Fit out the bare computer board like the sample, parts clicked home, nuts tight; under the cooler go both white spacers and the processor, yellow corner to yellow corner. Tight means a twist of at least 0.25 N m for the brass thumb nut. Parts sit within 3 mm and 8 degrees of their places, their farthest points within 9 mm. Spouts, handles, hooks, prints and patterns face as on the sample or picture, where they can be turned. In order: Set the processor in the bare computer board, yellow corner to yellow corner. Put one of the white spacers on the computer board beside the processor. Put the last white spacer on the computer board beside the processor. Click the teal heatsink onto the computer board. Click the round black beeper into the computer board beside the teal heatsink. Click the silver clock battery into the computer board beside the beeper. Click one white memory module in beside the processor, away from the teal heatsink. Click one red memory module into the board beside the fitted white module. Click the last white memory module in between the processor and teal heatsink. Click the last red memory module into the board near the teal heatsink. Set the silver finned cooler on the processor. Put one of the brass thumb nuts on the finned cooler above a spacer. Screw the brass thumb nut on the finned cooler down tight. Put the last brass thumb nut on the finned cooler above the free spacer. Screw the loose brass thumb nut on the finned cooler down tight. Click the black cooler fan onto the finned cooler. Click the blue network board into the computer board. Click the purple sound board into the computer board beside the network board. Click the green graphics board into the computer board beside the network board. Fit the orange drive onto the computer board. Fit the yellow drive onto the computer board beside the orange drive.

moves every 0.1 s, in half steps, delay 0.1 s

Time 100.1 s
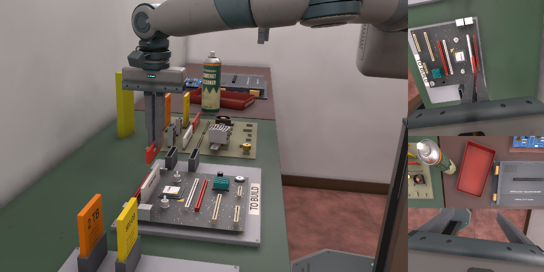C519 R563536660500600500527500596128e622483719 L476576455500600501401500515006e554493422

L480540434
L488546462
L495540484
L500522496
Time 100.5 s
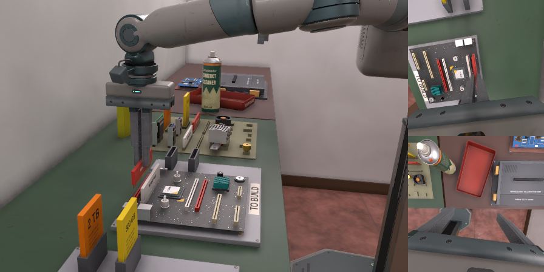C519 R563536660500600500527500596128e622483719 L471583441500600500401500515006e552496423

hold
hold
L504498502
hold
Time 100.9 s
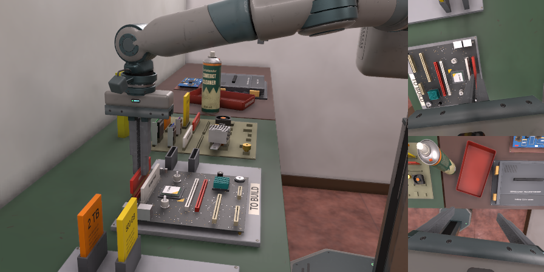C519 R563536660500600500527500596128e622483719 L471585441500600500401500515006e552496423

hold
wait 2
L503496504
hold
hold
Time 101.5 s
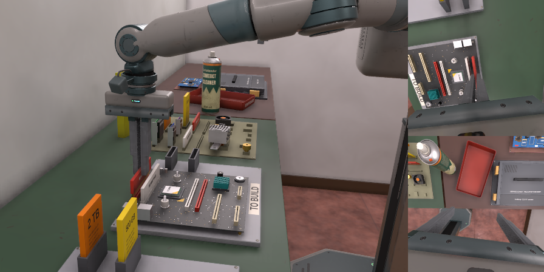C519 R563536660500600500527500596128e622483719 L471585441500600500401500515006e552496423

hold
L502498501497500501500
L502500501496498500500
L504504502
L504508502
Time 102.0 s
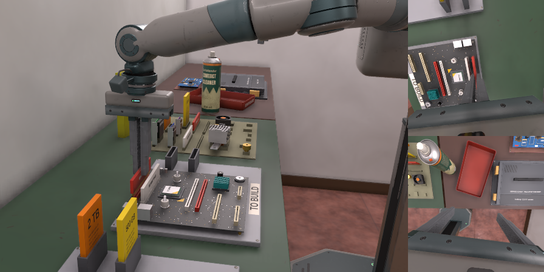C519 R563536660500600500527500596128e622483719 L471586441500600498401500514006e552496424

L504510502499500502500
L502512501
L503516499
L503524499
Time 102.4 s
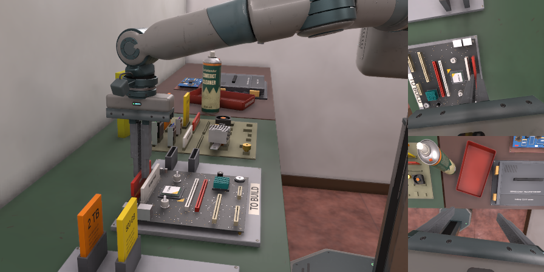C519 R563536660500600500527500596128e622483719 L471587441499600498401500514006e552497424

L503528499
L503532499
L503532499
L503536499
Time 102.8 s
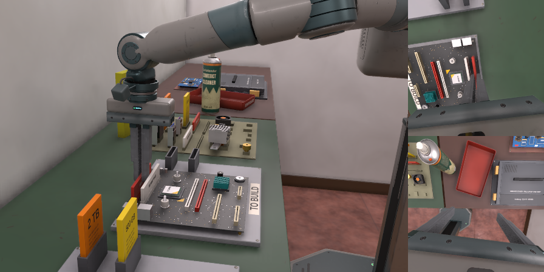C519 R564536660500600500527500596128e622483719 L471589441499600499401499514006e552498424

L503540499
L503542499
L503544499
L503546499
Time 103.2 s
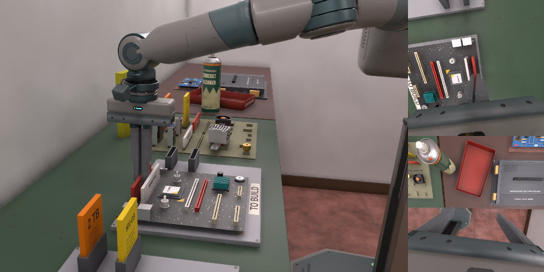C519 R564536660500600500527500596128e622483719 L471589441498600499401499514006e551499424

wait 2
L503534499
L503522499
L502508501
L502498501
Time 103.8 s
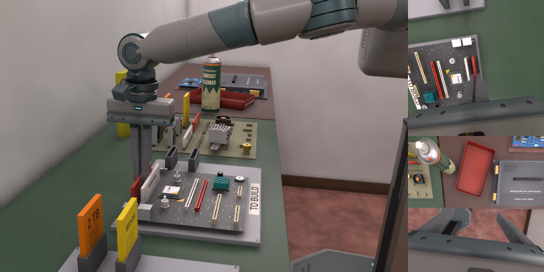C519 R564536660500600500527500596128e622483719 L471589441499600499401499514006e551498425

L502494501
hold
hold
hold
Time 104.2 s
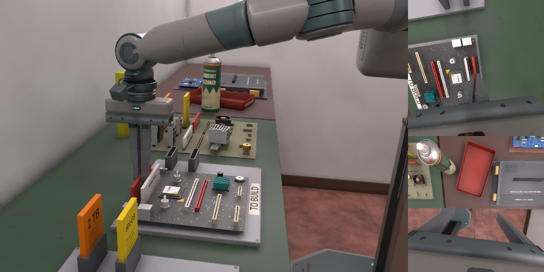C519 R563536660500600500527500596128e622483719 L471589441500600499401500514006e552498424

hold
hold
L504496502500500500500
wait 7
L504496502500500500510
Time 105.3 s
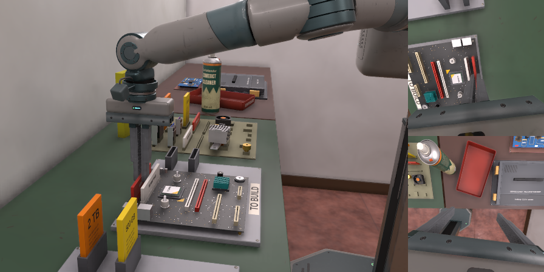C519 R563536660500600500527500596128e622483719 L471589441500600499401500514006e552498424

L502496501500500500504
L502494501
hold
L502492501
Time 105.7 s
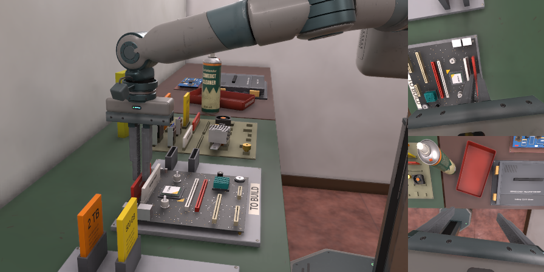C519 R563536660500600500527500596128e622483719 L471589441500600499401500514009e552498424

L502482501
L503468504
L505452512
L510444528499500502505
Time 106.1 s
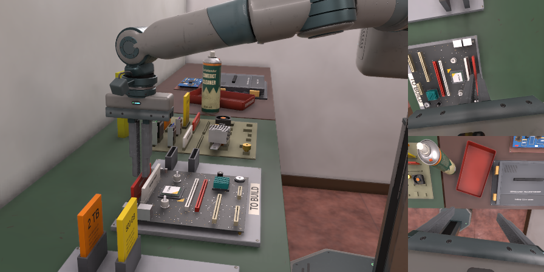C519 R563536660500600500527500596128e622483719 L471585442500600499401500514009e552497423

L517454558
L522470588
L529486614
L532494629501500498500e474494525
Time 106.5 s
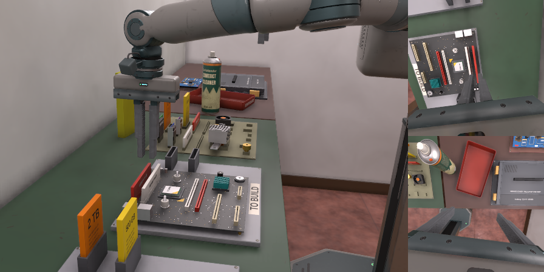C519 R563536660500600500527500596128e622483719 L474579454499600498401499514014e552495423

L535498637e465492534
L536498640e459494540
L538498641e457496543
L538498641503500499503e455496549
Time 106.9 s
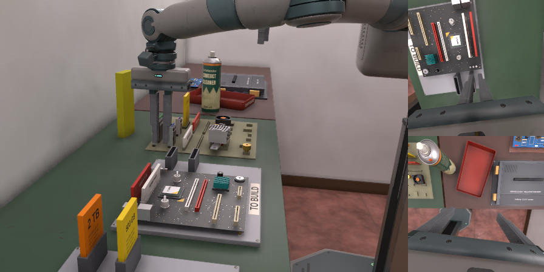C519 R563536660500600500527500596128e622483719 L480579478499600498401500514014e547493429

L537498638e451492556
L536498640
L536498640503502499500
L537498638
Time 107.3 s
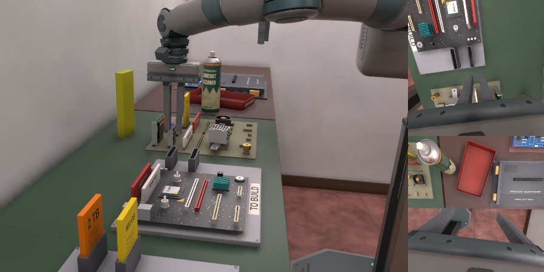C519 R563536660500600500527500596128e622483719 L486579502500600499401500514017e539492438

L536498636
L533502627503500499503
L528518607e456506576
Re496500498 L522534579e464514560
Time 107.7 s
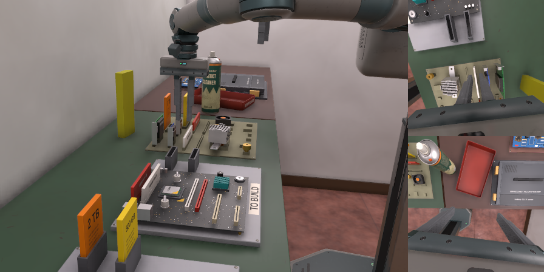C519 R563536660500600500527500596128e622483719 L490579522500600499401500514020e532492448

L515540546
L507536522
L504526506
hold
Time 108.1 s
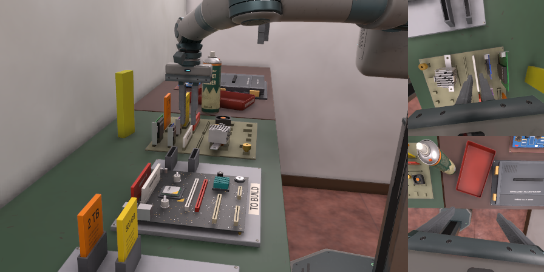C519 R563536660500600500527500596128e622483719 L493586531500600500401500514020e527495456

hold
hold
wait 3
L502500496
hold
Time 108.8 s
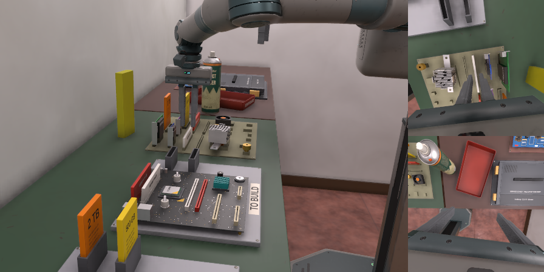C519 R563536660500600500527500596128e622483719 L492587531500600500401500514020e527496456

hold
hold
L503506499
L503514499
L503524499
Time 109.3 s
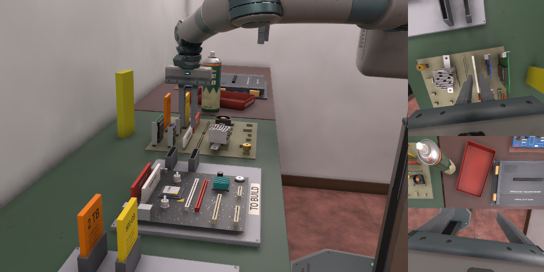C519 R563536660500600500527500596128e622483719 L492588530500600500401500514020e528496456

L501526498
L501526498
L501522498
L503514499
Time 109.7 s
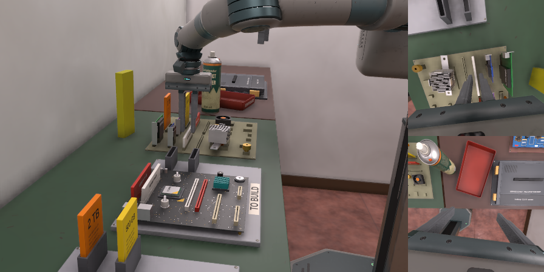C519 R563536660500600500527500596128e622483719 L492592530500600500401500514020e527498457

L503506499
hold
L503498499500500500480
hold
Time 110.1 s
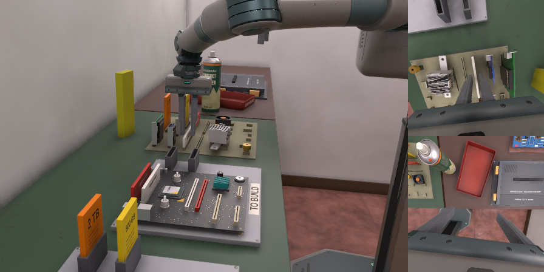C519 R563536660500600500527500596128e622483719 L493594530500600500401500514020e527499457

hold
hold
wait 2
L503486499
L501472498
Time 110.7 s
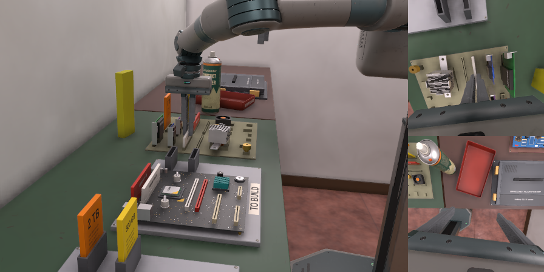C519 R563536660500600500527500596128e622483719 L493594530500600500401500514006e527499457

L501448494
L503430486
L505424464
L507432438e527466453
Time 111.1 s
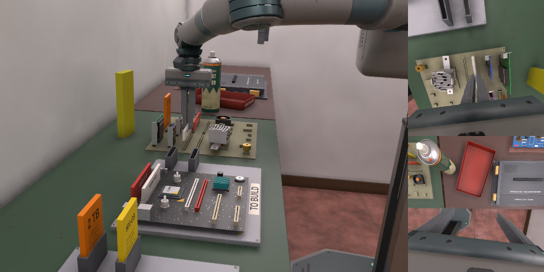C519 R563536660500600500527500596128e622483719 L492587529500600500401500514006e528496455

L509456408e543474430
L509476386
L511490370
L511494366
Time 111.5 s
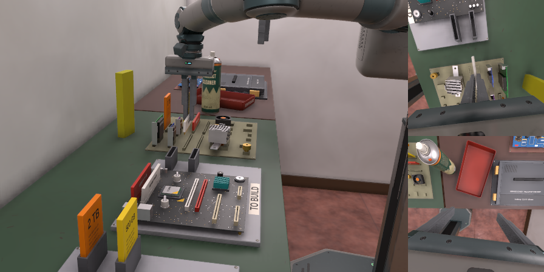C519 R563536660500600500527500596128e622484719 L494578516500600500401500514006e535491444

L511498364
L511500366e572502422
L511498366
L511498366
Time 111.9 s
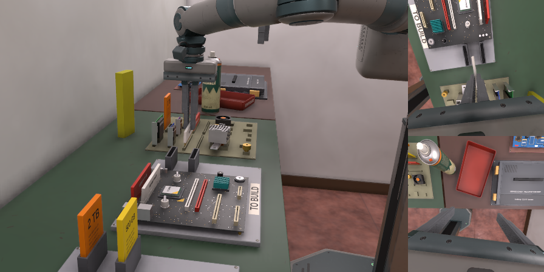C519 R563536660500600500527500596128e622484719 L495577493500600501401500514006e548493428

L511498366
L511498366
L512498367
L512498367
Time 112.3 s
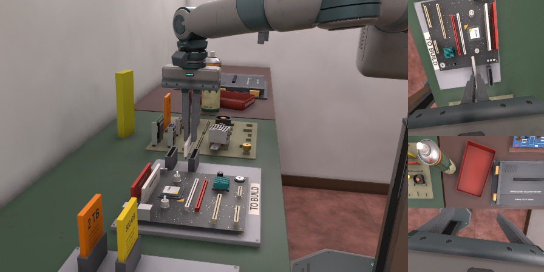C519 R563536660500600500527500596128e622483719 L496577467500600501401500514006e565495414

L511500373e559504465
L509502381
L507516403
L506530427
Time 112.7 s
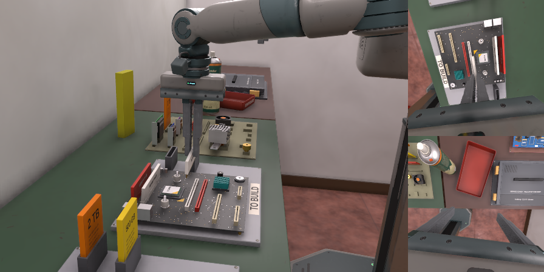C519 R563536660500600500527500596128e622483719 L498578447500600501401500514006e573495409

L505538455
L505534478
L504522493
hold
